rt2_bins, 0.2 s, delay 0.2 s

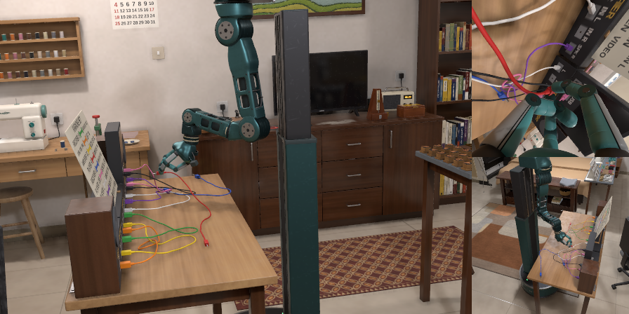R 374 -133 117, 76 4 -65, 65 3 76, 21, tips 0 30 105, 10 6 149, -13 8 150. Base. Camera 184 1848 628, -4 -97 -23, -100 6 -5

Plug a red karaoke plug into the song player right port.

0 126 119 130 128 124 130 245 128 128 128 128 128 128 128 128 128 128 128 128
